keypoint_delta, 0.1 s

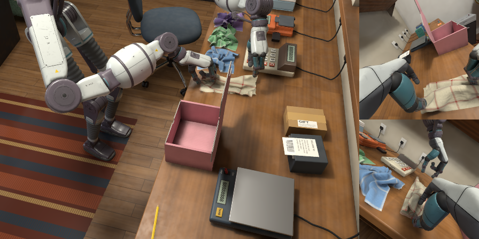R 115 964 1084, 25 97 -4, 96 -26 -14, 24, tips 21 27 153, 22 88 154, 9 54 93. L 309 888 1071, 0 100 -6, -11 6 99, 30, tips 21 -23 153, 22 -93 154, 9 -54 93. Base. Camera 1743, 0 75 66, 100 0 0

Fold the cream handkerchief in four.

R507502499482501501492503497t500495500i500500500m500500500 L500500500500500504501499495t500500500i500499500m500500500 B500500500
